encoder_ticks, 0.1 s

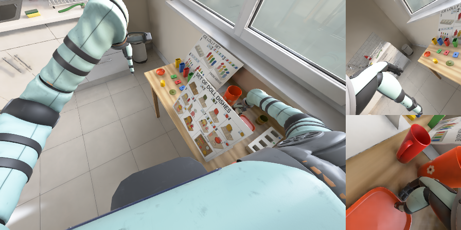R joints 14 57 -26 52 92 -61 -10, 339 -573 19, -45 -4 -89, 89 8 -45, 13, tips 13 26 104, 17 52 105, 4 52 106. L joints 74 18 -40 92 84 -136 111, 522 -13 426, 0 0 -100, -100 0 0, 81, tips 13 10 103, 18 -89 104, 3 -89 105. Torso joints 323. Base. Camera 86 -26 727, 48 -18 -86, -33 -94 2
2209,2700,1752,2641,3094,1355,1936,13,13,26,104,17,52,105,4,52,106,2888,2247,1595,3100,2999,500,3316,81,13,10,103,18,-89,104,3,-89,105,323,0,0,2048

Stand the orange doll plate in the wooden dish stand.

2203,2696,1754,2636,3091,1365,1926,12,13,28,104,17,52,105,4,51,106,2888,2247,1595,3099,2998,501,3316,81,13,10,103,18,-89,104,3,-89,105,323,0,0,2048
